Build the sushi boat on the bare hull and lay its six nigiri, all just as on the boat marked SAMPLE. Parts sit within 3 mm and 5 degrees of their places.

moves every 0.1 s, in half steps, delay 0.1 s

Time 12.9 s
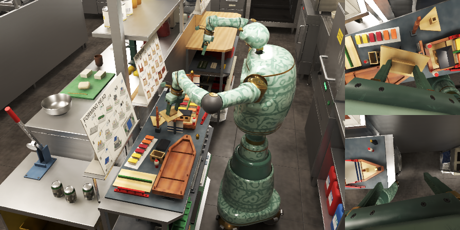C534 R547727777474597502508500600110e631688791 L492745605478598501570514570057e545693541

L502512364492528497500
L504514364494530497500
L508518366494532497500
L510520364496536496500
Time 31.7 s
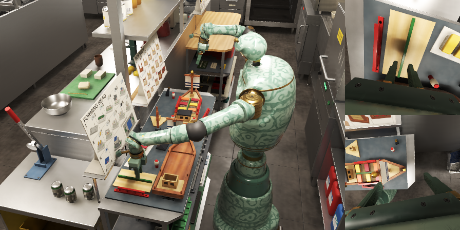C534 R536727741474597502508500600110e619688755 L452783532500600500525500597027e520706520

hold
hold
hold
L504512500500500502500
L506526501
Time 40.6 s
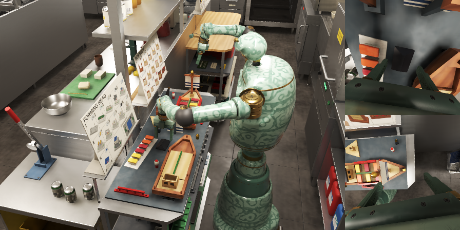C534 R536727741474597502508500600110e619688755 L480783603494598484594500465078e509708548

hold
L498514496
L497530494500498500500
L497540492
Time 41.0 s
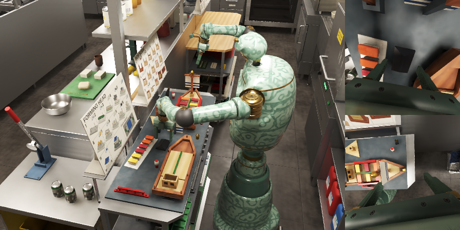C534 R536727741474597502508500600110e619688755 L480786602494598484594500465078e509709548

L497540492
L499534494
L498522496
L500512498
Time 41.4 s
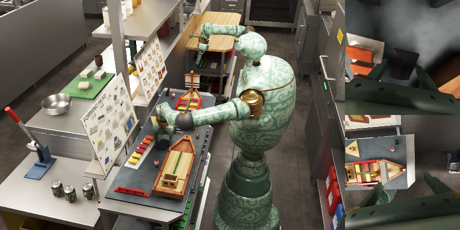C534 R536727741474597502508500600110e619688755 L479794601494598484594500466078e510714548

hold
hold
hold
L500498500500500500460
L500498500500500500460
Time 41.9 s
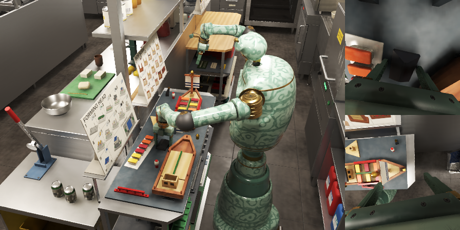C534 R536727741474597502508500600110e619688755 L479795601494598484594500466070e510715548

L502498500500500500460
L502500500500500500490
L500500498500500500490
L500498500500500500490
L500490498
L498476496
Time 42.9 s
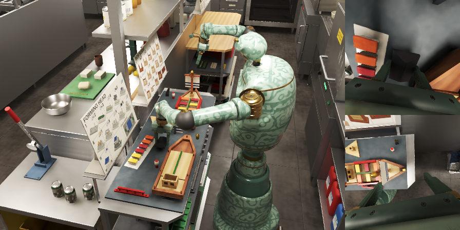C534 R536727741474597502508500600110e619688755 L477787597496599484596500473057e510710544

L487444402494444495500
L497450399494438497500e521456442
L509454398494436499500
L519458399496436500500
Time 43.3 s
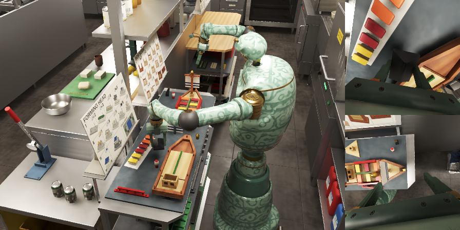C534 R536727741474597502508500600110e619688755 L474775577505598481599498513057e514701532

L529464396498436500500
L536468393498436502500
L540474389498438502500
L540480387500438502500
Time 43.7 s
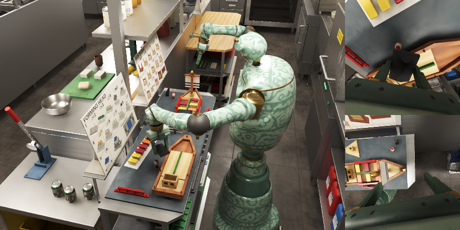C534 R536727741474597502508500600110e619688755 L481766552512598485579500562057e528695510

L536486389502442502500
L534492389502446502500
L527498400500454500500
L520506413500458500500
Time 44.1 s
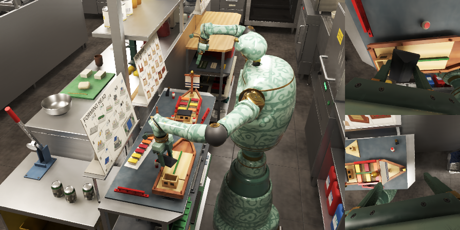C534 R536727741474597502508500600110e619688755 L488764528515599493547500588057e544698496

L514514437498468500500
L507524463498478500500
L503522484498486500500
hold
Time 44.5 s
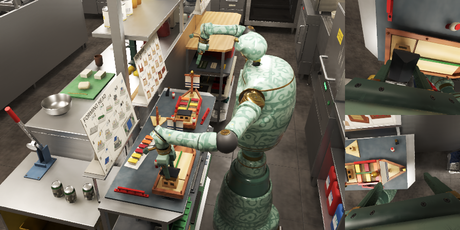C534 R536727741474597502508500600110e619688755 L491768517516599496527500596057e548700493

hold
hold
L500502498
L500506496
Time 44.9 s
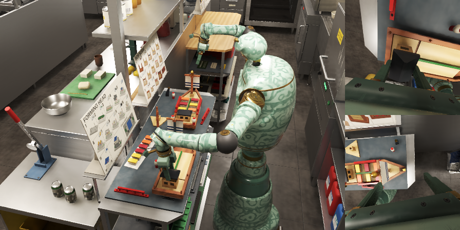C534 R536727741474597502508500600110e619688755 L491768516516599496526500597057e548700493

L502508496500498500500
L502510496
L502510498
L502510500
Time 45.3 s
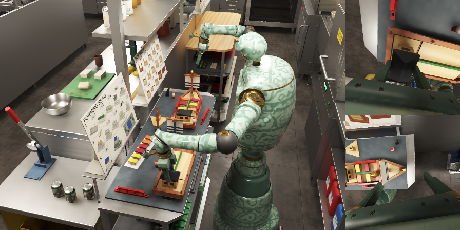C534 R536727741474597502508500600110e619688755 L491770516516599496525500597057e548701493

L500508500
L500508500
L500508500
hold
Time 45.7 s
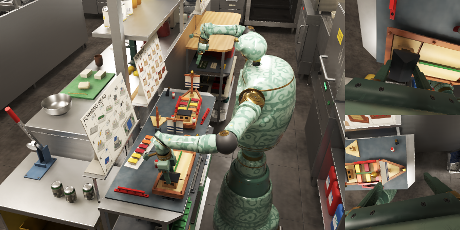C534 R536727741474597502508500600110e619688755 L491773516516599496525500597057e548701493

hold
hold
hold
L502500500498500498510
hold
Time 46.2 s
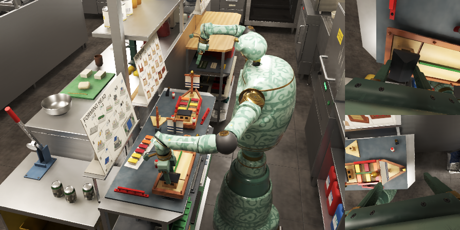C534 R536727741474597502508500600110e619688755 L491773516517598495525500597067e548701493

L500500500500500500500
hold
L500492500
L496472500
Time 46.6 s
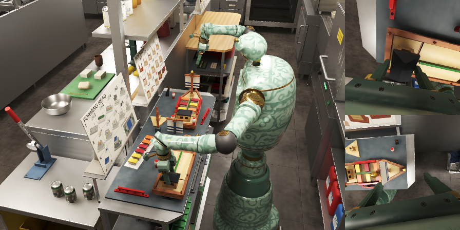C534 R536727741474597502508500600110e619688755 L491772516517598495525500597067e548701493

L490452505500500502500
L482438520502500502500
L476444542502500502500
Re500502500 L468472567500500502500e457472530
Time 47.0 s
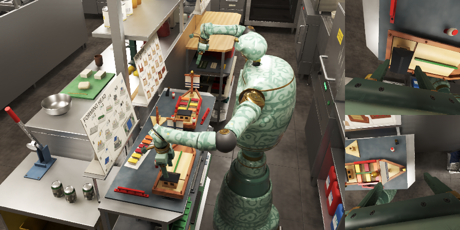C534 R536727741474597502508500600110e619688755 L488762519515599496525500597067e547700494

L464504587500498504500
L462526593501498506500
L466542589501500506500
L468554584503500510500
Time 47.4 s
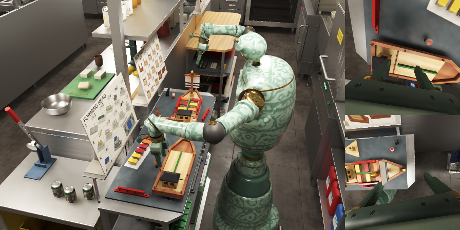C534 R536727741474597502508500600110e619688755 L479765539512599496524501597067e533695504

L469560578505498512500
L474556568505498512500
L479548558505500512500
L484534545503500510500
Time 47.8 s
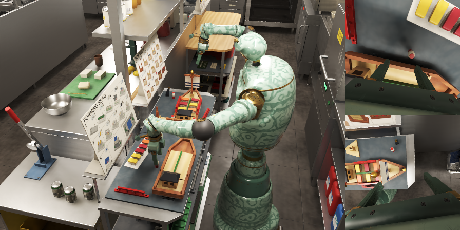C534 R536727741474597502508500600110e619688755 L474776553505600498523500597067e527698511

L489520531503498508500
L495510516
hold
L500500500
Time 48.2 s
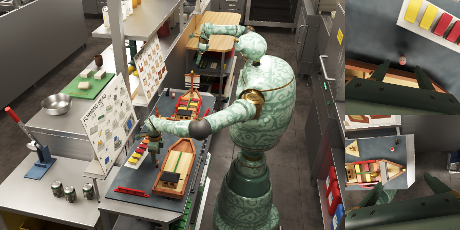C534 R536727741474597502508500600110e619688755 L472780559500600500523500597067e524700515

hold
L500502500500500500476
L500516500
L500528500
L500536500
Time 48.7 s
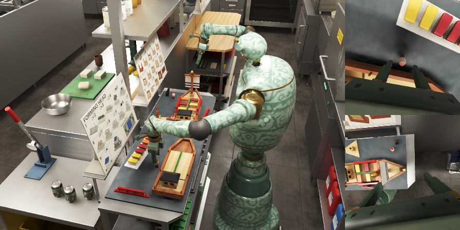C534 R536727741474597502508500600110e619688755 L471782559500600500522500597043e523702515

L500536500
L500528498
L500516498500500502500
L502508500
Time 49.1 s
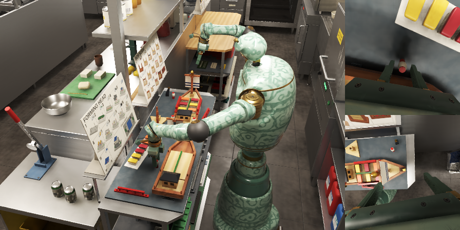C534 R536727741474597502508500600110e619688755 L471789559501600500523500597043e522705516

hold
hold
L500498500500500500460
L500498500500500500460
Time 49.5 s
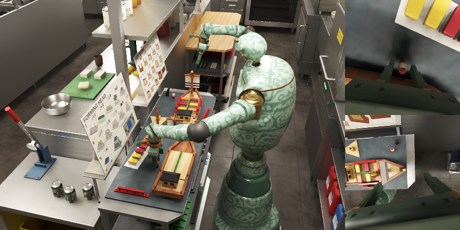C534 R536727741474597502508500600110e619688755 L471790559500600500523500597042e522705516

L500498500500500500460
L502500500500500500490
L502500500500500500490
L500500500500500500490
L500498500
L500486498e500488500
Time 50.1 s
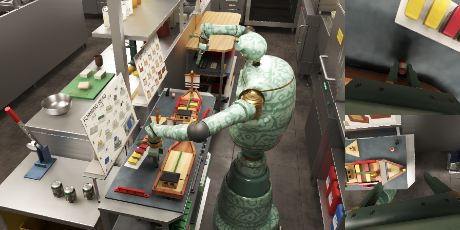C534 R536727741474597502508500600110e619688755 L471790559500600500523500597022e522705516

L501470494502500502500
L495462471504502504500
L487460443505504507500
L481462422505504507500
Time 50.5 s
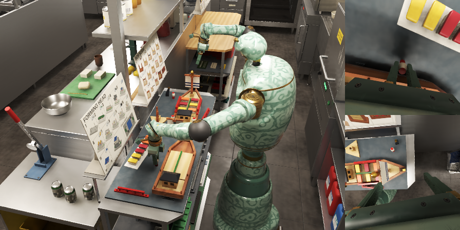C534 R536727741474597502508500600110e619688755 L471785556498600501523499597022e524702514

L478462408505502507500
L483462404502502504500
L489460403
L499458401496500498500
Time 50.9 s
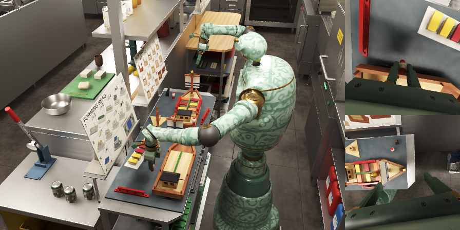C534 R536727741474597502508500600110e619688755 L467776538494600505526497597022e533702504

L509458402495500493500
L518464411495500493500
L525472422495500493500
L521492442495500493500
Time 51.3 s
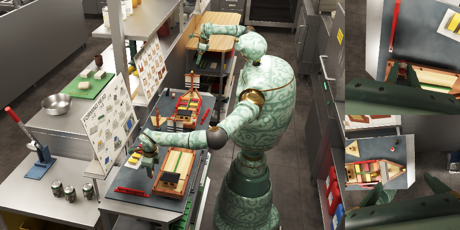C534 R536727741474597502508500600110e619688755 L468768517497600503526498597022e539701499

L515514467
L507518489
hold
hold
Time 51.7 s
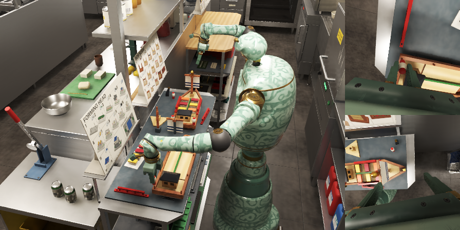C534 R536727741474597502508500600110e619688755 L471769509500600500526500597022e542701497

hold
L500502498
L500508498
L500510498
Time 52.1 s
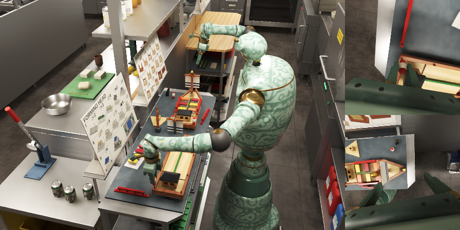C534 R536727741474597502508500600110e619688755 L471769508500600500526500597022e542701497

L502510498
L502510498
L502510500
L500510500
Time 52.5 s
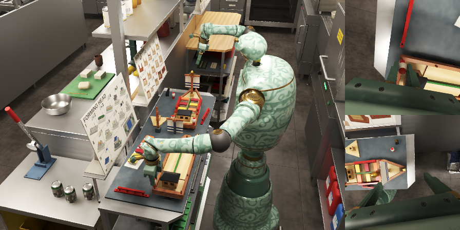C534 R536727741474597502508500600110e619688755 L472772508500600500526500597022e542702497

L500510500
L500510500e498496502
L500510500
L500510500
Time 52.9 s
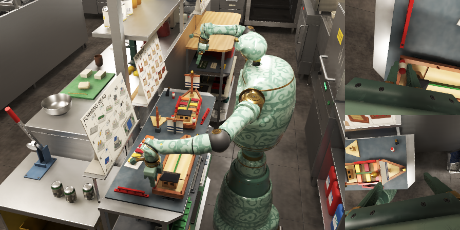C534 R536727741474597502508500600110e619688755 L472774508500600500526500597022e541702497

L500510500
L500510500
hold
hold
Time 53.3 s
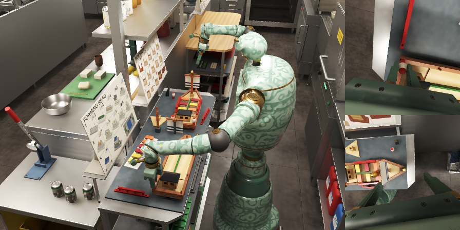C534 R536727741474597502508500600110e619688755 L472776508500600500526500597022e541702498

L500504500500500500500
hold
L500500500
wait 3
L500500500500500500511
hold
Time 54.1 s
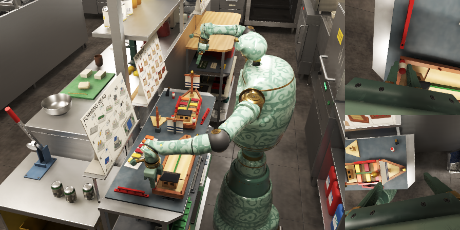C534 R536727741474597502508500600110e619688755 L471776508500600500526500597033e541702498

L500498500
L500478500
L500458500500500502500
L490448505501498506500
